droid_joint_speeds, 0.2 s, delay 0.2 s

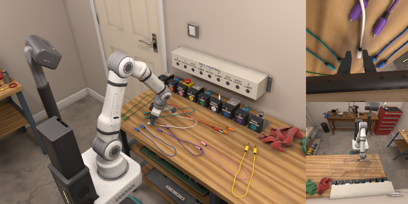R joints 1 18 127 26 49 -137, 428 66 31, -17 33 -93, -89 -45 0, 24. Torso joints 382. Base. Camera -434 -910 1110, 54 60 -59, 69 -71 -9

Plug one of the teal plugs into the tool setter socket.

[-0.39, 0.20, -0.36, -0.17, 0.23, -0.19, 0.73, 0.000, 0.000, 0.000, 0.00]
